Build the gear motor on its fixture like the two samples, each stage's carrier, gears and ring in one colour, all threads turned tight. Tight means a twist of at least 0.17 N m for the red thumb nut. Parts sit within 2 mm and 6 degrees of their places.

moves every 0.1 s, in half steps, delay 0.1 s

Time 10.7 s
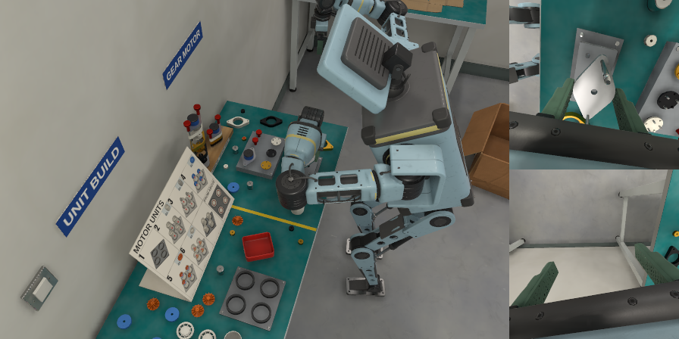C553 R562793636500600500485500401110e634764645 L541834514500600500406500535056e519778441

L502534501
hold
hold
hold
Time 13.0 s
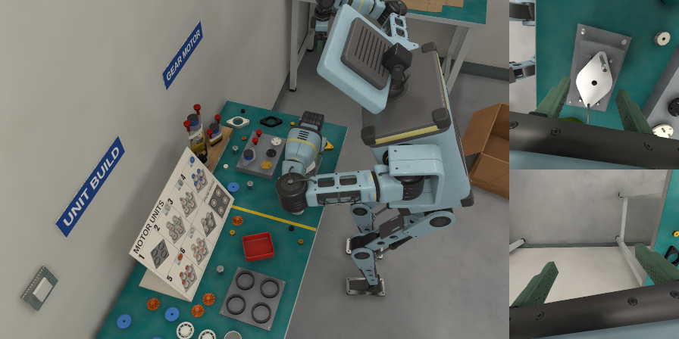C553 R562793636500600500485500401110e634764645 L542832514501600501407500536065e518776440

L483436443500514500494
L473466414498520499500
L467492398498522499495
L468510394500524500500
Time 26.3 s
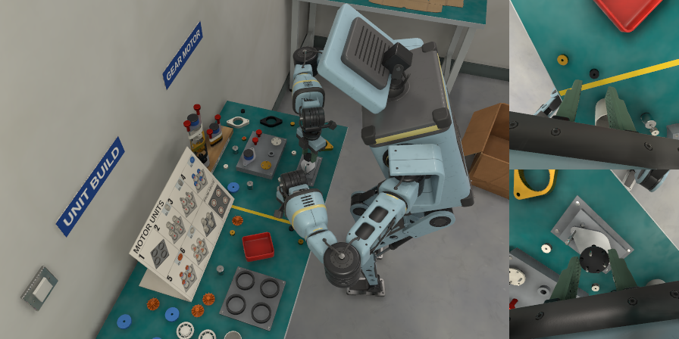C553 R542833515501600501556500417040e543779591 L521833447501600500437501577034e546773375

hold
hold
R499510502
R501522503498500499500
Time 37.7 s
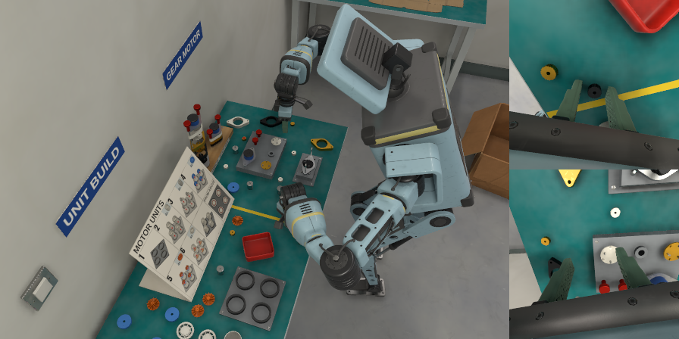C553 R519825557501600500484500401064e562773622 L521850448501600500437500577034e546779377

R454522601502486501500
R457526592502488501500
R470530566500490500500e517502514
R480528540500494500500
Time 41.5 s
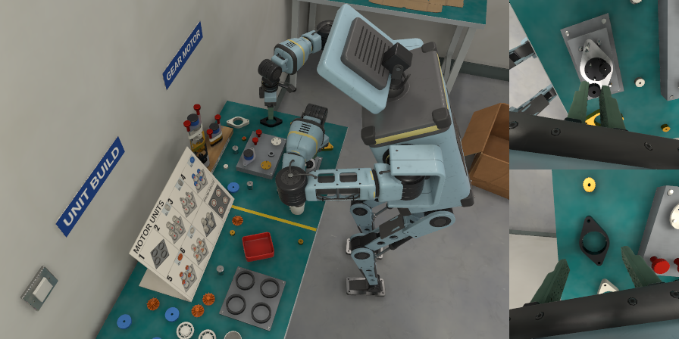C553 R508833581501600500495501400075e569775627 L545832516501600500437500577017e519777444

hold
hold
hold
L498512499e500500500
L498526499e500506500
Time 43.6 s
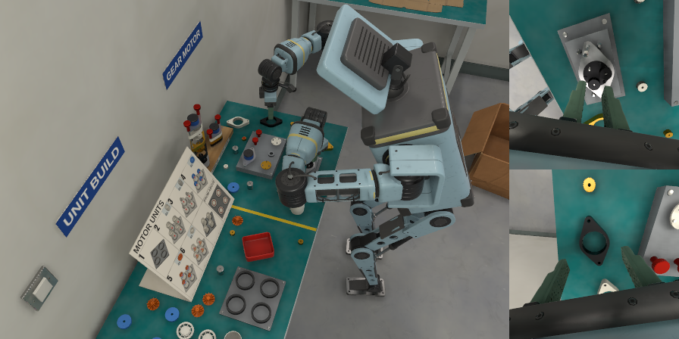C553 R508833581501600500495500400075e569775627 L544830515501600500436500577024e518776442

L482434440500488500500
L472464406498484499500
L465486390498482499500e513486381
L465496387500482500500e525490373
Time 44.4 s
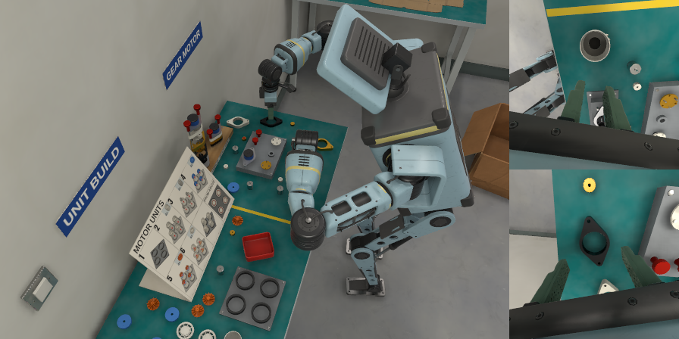C553 R508833581501600500495500400075e569775627 L531821472501600501419501558027e529770395

L466506386499482502500
L467506388498482499500
L467504388498480499500
L467504388498480499500
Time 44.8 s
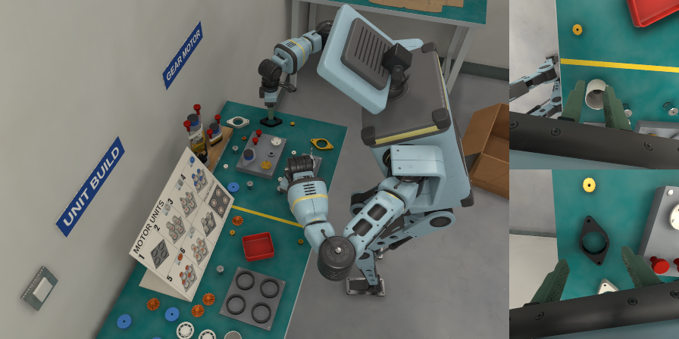C553 R508833581501600500495500400075e569775627 L523822447501600501411501546027e547769374

L467504388500482500500
L467504388499482502503
L465504387499480502500
L467504388498480499500
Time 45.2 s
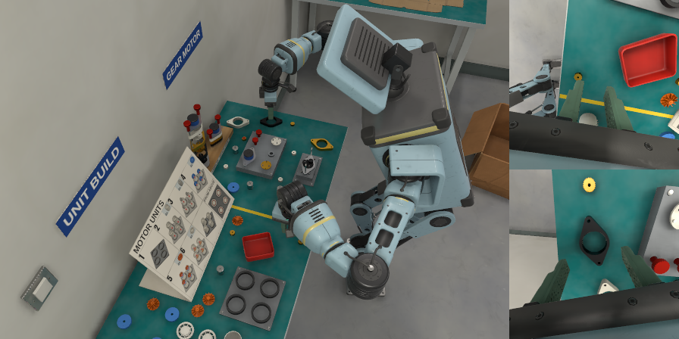C553 R508833581501600500495500400075e569775627 L516823423501600501405500532030e564768363

L467504388498482499500
L467504388500482500500
L467504388499480502500
L467504388499480502500
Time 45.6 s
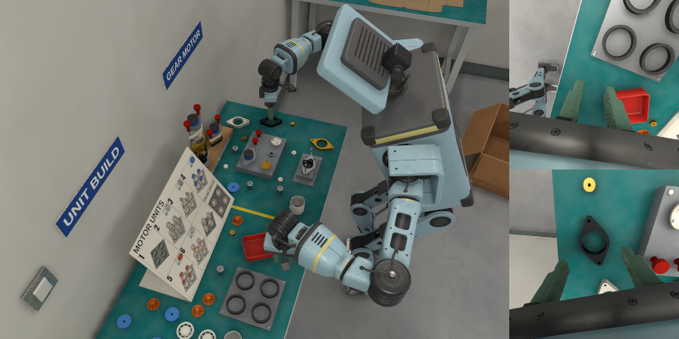C553 R508833581501600500495500400075e569775627 L508824398501600500402501518030e574767359

L467506388500482500500
L465506390500482500500
L465504390497480501500
L465504390497480501503
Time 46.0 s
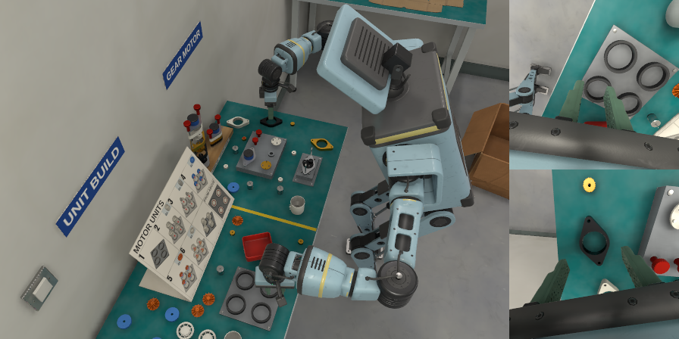C553 R508833581501600500495500400075e569775627 L501825373501600500400501504030e576767358

L465506390500482500500e477498506
L466510393500482500500e468498512
L465514397499482502500e460506516
L471522411499484502500e456508519
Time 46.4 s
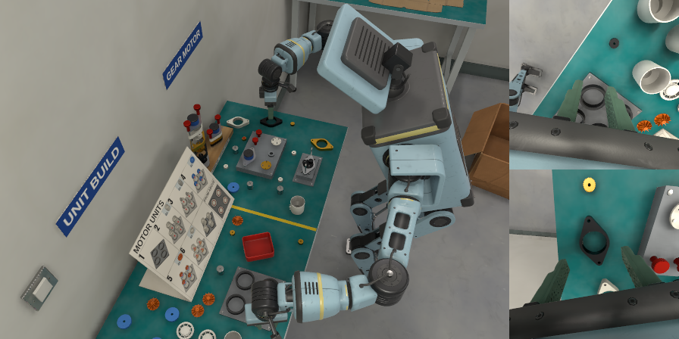C553 R508833581501600500495501400075e569775627 L494827349501600501401501489033e569768361

L480528441497490501500
L487530472497496501500
L494522491
hold
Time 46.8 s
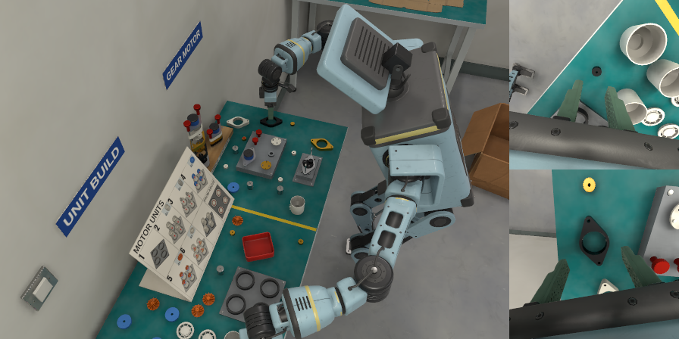C553 R508833581501600500495501400075e569775627 L491833340501600500401501485033e563769364

hold
L499500502500498500500
hold
hold
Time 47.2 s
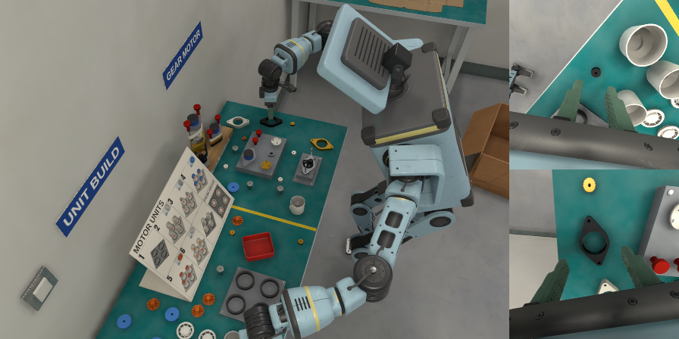C553 R508833581501600500495501400075e569775627 L491833340501600500401501484033e563769364

L498522499
L498546496
L498562496
L498564499
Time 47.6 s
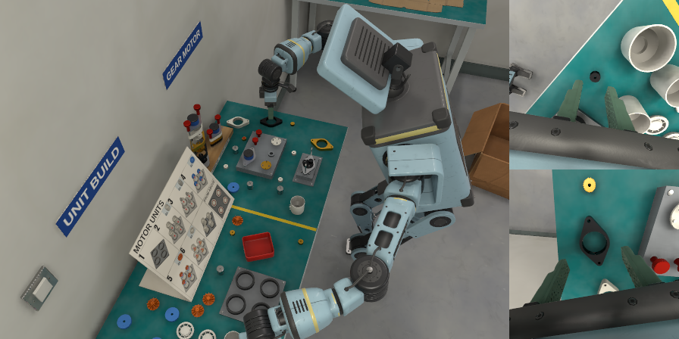C553 R508833581501600500495501400075e569775627 L491841339501600500401501484033e561772365

L500552500
L500536500
L500518500
hold
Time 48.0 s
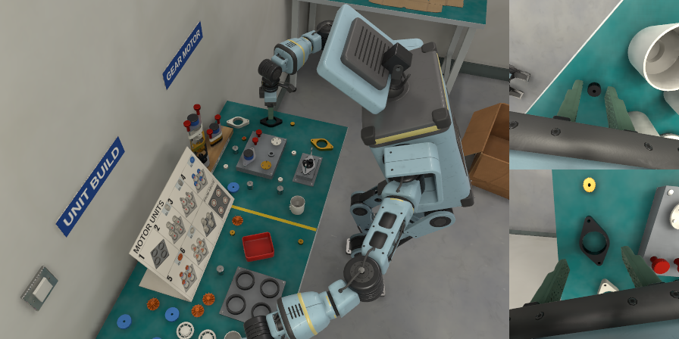C553 R508833581501600500495501400075e569775627 L491850339501600500401501484033e559775366

hold
L500500500
L500500500500500500480
hold
hold
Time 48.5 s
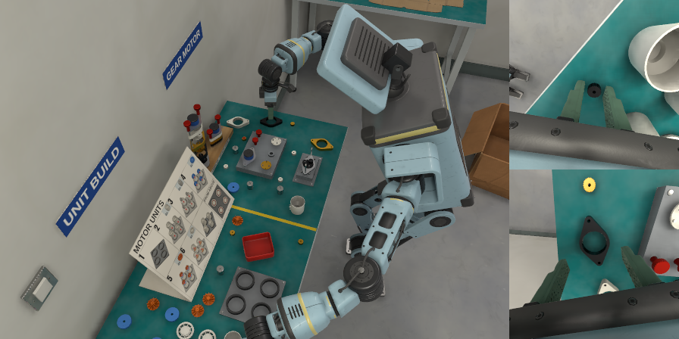C553 R508833581501600500495501400075e569775627 L491850339501600500401501484017e559775366

hold
L500496500
L500478500
L500452500
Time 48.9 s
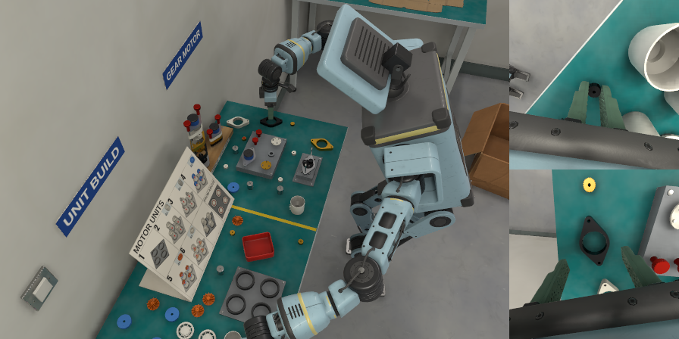C553 R508833581501600500495501400075e569775627 L490848339501600500401501484017e560775366

L501422498
L501404506
L511410534
L522430568
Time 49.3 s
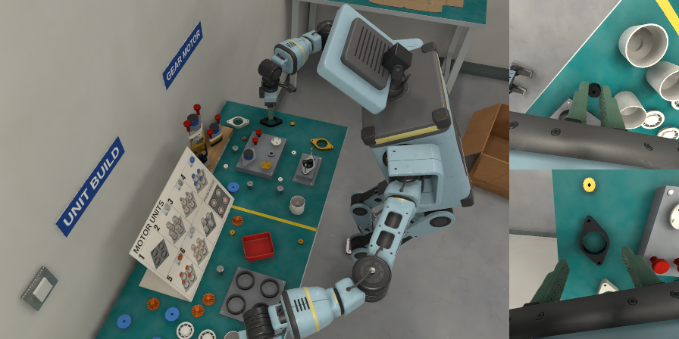C553 R508833581501600500495501400075e569775627 L491830342501600500401501484017e565769363

L530454592
L532476606
L533490612
L534496614
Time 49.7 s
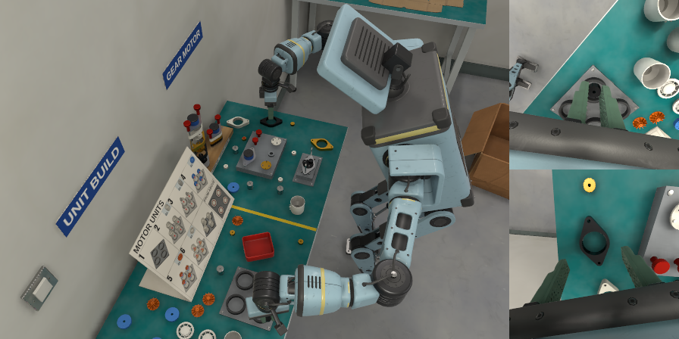C553 R508833581501600500495501400075e569775627 L498822364500600499401500484017e574767359

L534498614
L534498614500500500500
L533500616
L533500616e482498505
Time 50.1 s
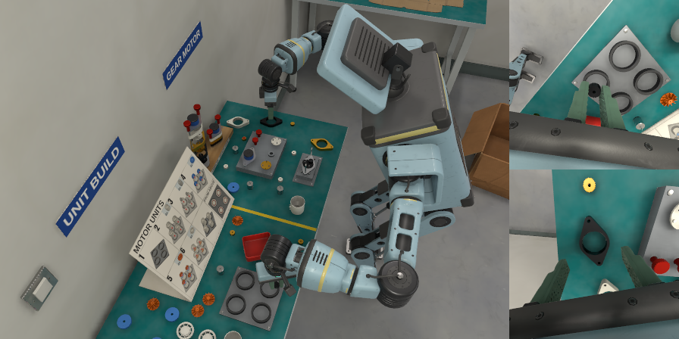C553 R508833581501600500495501400075e569775627 L506822389500600499401500484017e576767358

L534500617e474496507
L536498616
L536498616
L532496613
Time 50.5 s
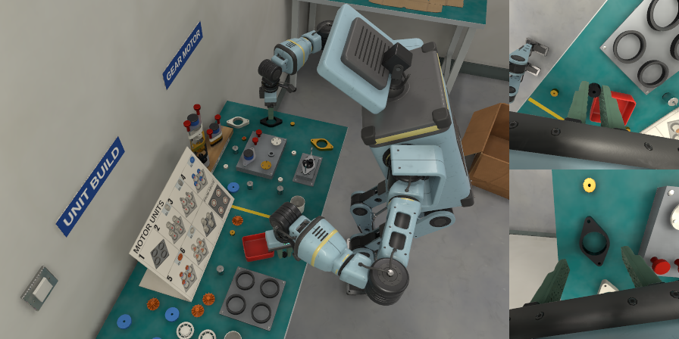C553 R508833581501600500495501400075e569775627 L513821414500600499401500484017e568767361

L532498613
L534498614e432502536
L533498612e424500548
L532496613e419502556
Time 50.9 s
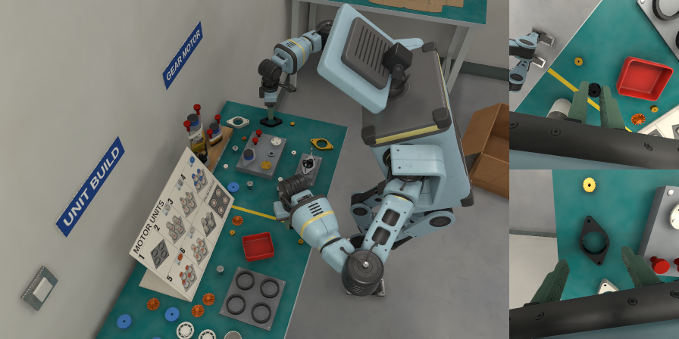C553 R508833581501600501495501400075e569774627 L521820439501600500401501484017e553767370

L532496613
L532496613
L535498613
L535496613
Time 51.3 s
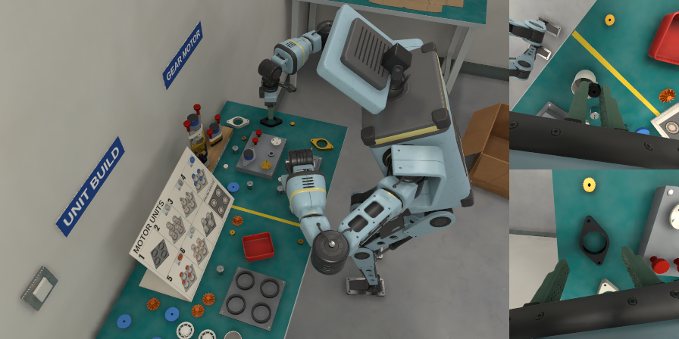C553 R508833581501600501495501400075e569775627 L528820464501600499401501484017e534769388

L534496614e434498610
L533496612e444494616
L533498609502500501500e455498614
L534502607e465502616
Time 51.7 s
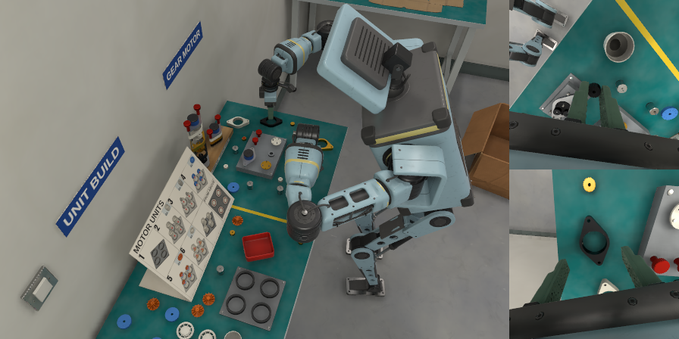C553 R508833581501600501495501400075e569775627 L536819489501600499401501484017e521769414

L530506602e477504610
L528516591e486510599
L520536567
L513554542
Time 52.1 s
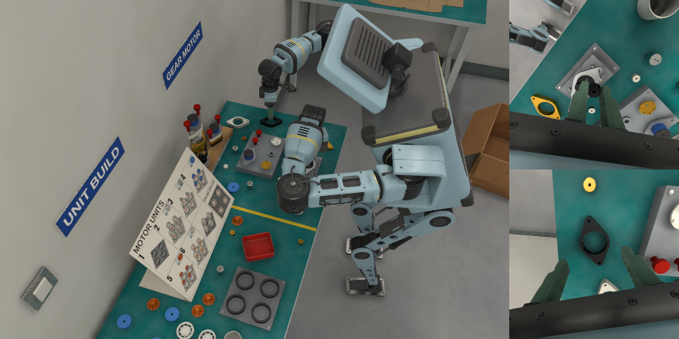C553 R508834581501600500495501400075e569775627 L542823508501600499401501484017e518771435

L505554521
L501546506
L500526500
hold
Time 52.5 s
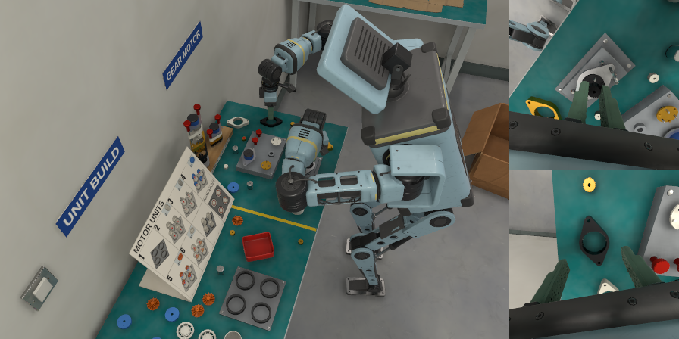C553 R508833581501600500495501400075e569775627 L543833511501600500401501484017e518777438

hold
hold
L498514499
L497526498
L498526499
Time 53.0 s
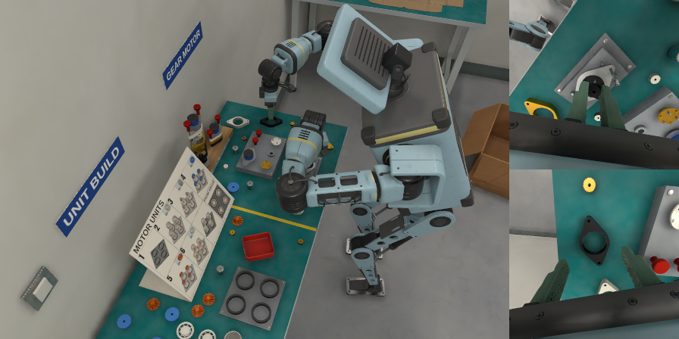C553 R508833581501600500495501400075e569775627 L543835511501600500401501484017e519779437

L500520500
L500518500
L500514500
L500508500
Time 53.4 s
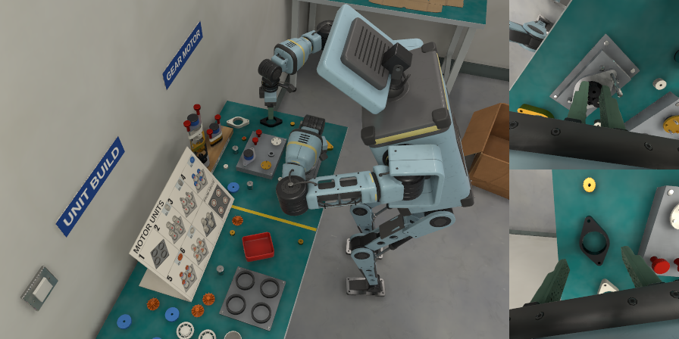C553 R508833581501600500495501400075e569775627 L542839510501600500401501484017e519781437

hold
hold
hold
L500500500500498500510
L500500500500498500507
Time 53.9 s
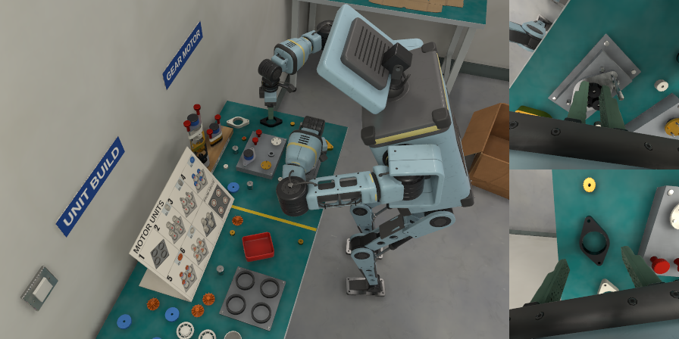C553 R508833581501600500495501400075e569775627 L542840510501600500401501484017e519781437

hold
hold
R500512500 L500488500
R501532498 L500468500
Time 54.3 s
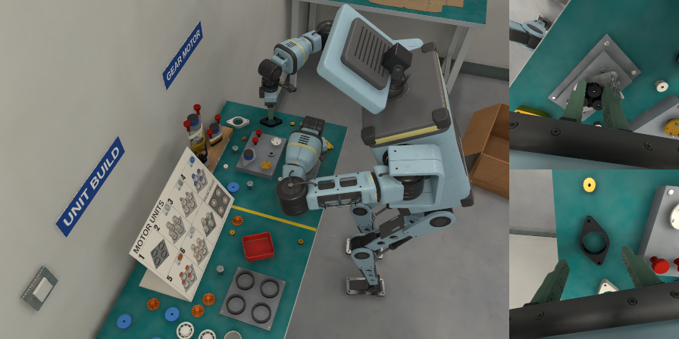C553 R508833581501600500495501400075e569775627 L542840510501600500401501483024e519781437

R503552499 L497444498500502500500e494462498
R502564501 L491420499
R500558500 L466422497500504500506
R500544500 L427448494500508500500
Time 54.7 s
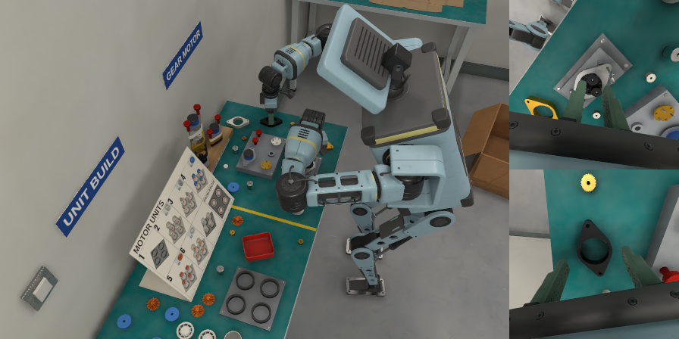C553 R509845581501600501495501400075e569781626 L541826510500600500401500484024e518771436

R498526499 L400474491499512497512
R498510499 L391492490499514497500
L387502492500514500506
L387506492501514503500e501494496
